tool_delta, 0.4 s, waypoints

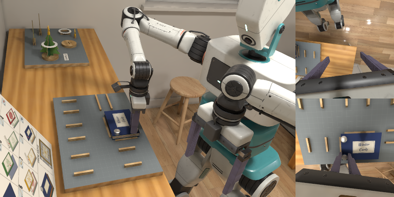R 35 730 884, 0 100 0, -14 0 99, 24. L 221 533 510, 0 100 0, 57 0 -82, 128. Base. Camera 792, 7 55 83, 99 -12 0

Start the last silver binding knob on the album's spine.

R497504502500500603492 L500500500 B500500500
